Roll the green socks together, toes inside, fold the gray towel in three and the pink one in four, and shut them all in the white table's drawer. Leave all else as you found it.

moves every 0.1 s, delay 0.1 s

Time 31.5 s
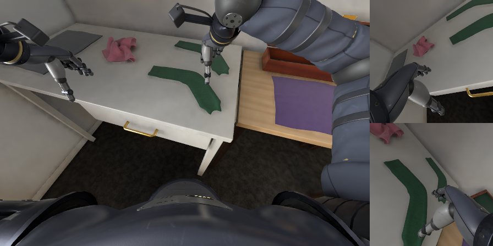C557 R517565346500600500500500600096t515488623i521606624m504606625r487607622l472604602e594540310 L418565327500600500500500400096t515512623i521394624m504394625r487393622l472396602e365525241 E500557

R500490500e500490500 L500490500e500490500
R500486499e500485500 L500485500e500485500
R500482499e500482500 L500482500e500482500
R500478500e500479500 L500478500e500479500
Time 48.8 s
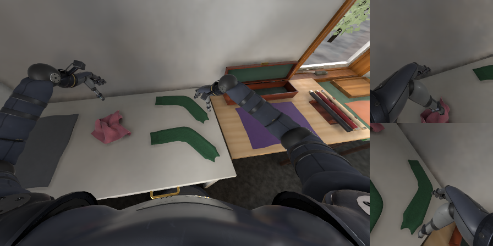C557 R523632369500600500442500582096t515488623i521606624m504606625r487607622l472604602e595597294 L401614373529595512526504404096t515512623i521394624m504394625r487393622l472396602e378591270 E500557

L560535536499509506500e538516542
L563528533500510507500e539511540
L563521529501510509500e539507537
L560514524501510510500e538503533
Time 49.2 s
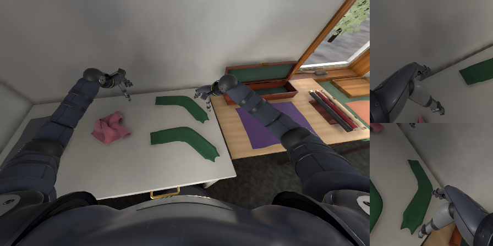C557 R523632369500600500442500582096t515488623i521606624m504606625r487607622l472604602e595597294 L426629388521598506512503401096t515512623i521394624m504394625r487393622l472396602e395596288 E500557

L556508520502510509500e536499529
L549504517503509509500e532497524
L542501514503508508500e528496520
L534499511503507507500e523496516
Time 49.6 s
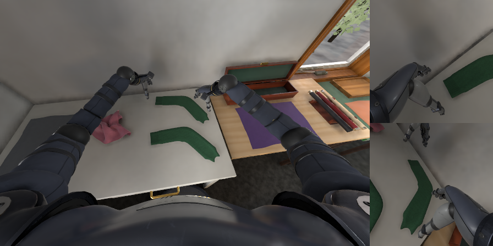C557 R523632369500600500442500582096t515488623i521606624m504606625r487607622l472604602e595597294 L446633396509599506499506400096t515512623i521394624m504394625r487393622l472396602e406595297 E500557

L525498507502505506500e517496511
L517499504502503504500
L508499502
L503500500500501500500
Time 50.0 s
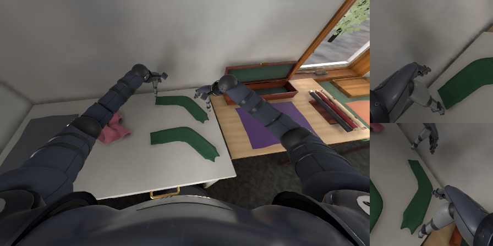C557 R523632369500600500442500582096t515488623i521606624m504606625r487607622l472604602e594597294 L458632400501600509490509401096t515512623i521394624m504394625r487393622l472396602e415594302 E500557

L500499500
L499500500500500500500
hold
R500508500t500506501i500494501m500493500r500493500l500495503 L500508500t500494501i500506501m500507500r500507500l500505503
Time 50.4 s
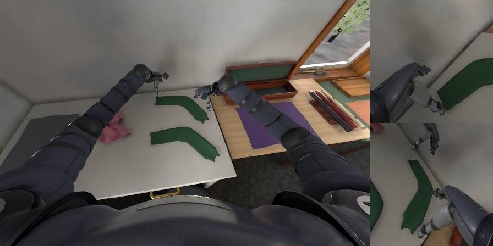C557 R523632369500600500442500582096t515488623i521606624m504606625r487607622l472604602e595597294 L458632400501600508489509401096t515512623i521394624m504394625r487393622l472396602e415593302 E500557

R500528500t500512501i500488501m500488500r500488500l500491505 L500528500t500489501i500512501m500512500r500512500l500509505
R501538499t500512501i500487501m500488500r500488500l500491504 L500538499t500488501i500513501m500512500r500512500l500509504
R500524499t500513500i500488500m500488500r500488500l501490504 L501524500t500487500i500512500m500512500r500512500l501510504
R500506500t500512500i500489500m500488500r500488500l501492503 L501506500501500500500t500488500i500511500m500512500r500512500l501508503
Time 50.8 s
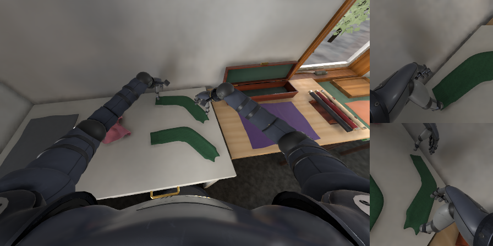C557 R524643368500600500442500582078t515500624i521593626m504594625r488594622l472595607e594600292 L458643400501600508489508401078t515500624i521407626m504406625r488406622l472405607e417597301 E500557

Rt500505500i500499500m500499500r500494500 Lt500488500i500511500m500512500r500512500l500511502
Rt500502500i500499500m500499500r500499500l500496501 L499499499t500495500i500501500m500501500r500506500l500506501
Rt500502500i500499500m500499500r500498500l500497500 Lt500499500i500501500m500501500r500501500l500501500
Rt500509500i500494500m500495500 Lt500499500i500502500m500501500r500501500l500501500
